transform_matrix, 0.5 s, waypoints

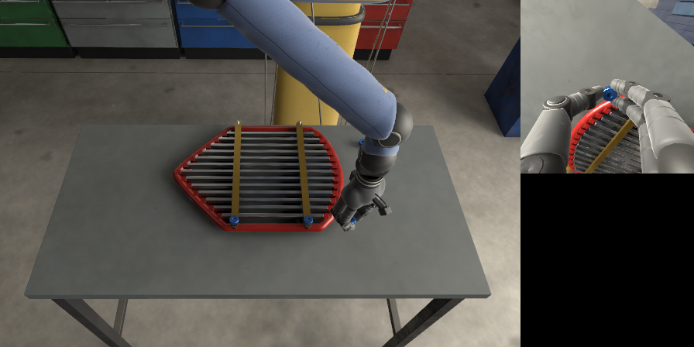R 733 22 949, 1 0 -100, 46 -89 0, 10, tips 0 -16 176, 15 15 177, -15 17 178. Base. Camera 1266 -232 1881, -59 1 -81, -1 100 1
matrix: 0.890 0.457 0.012 0.733 0.457 -0.890 0.003 0.022 0.012 0.002 -1.000 0.949; gripper: 0.010; thumb: 0.000 -0.016 0.176; index: 0.015 0.015 0.177; middle: -0.015 0.017 0.178
base: 0.000 0.000 0.000

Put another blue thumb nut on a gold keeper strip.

matrix: 0.677 0.736 0.003 0.610 0.736 -0.677 0.002 -0.014 0.004 0.001 -1.000 0.950; gripper: 0.000; thumb: 0.000 0.008 0.164; index: 0.015 -0.003 0.169; middle: -0.015 -0.006 0.168
base: 0.000 0.000 -0.001
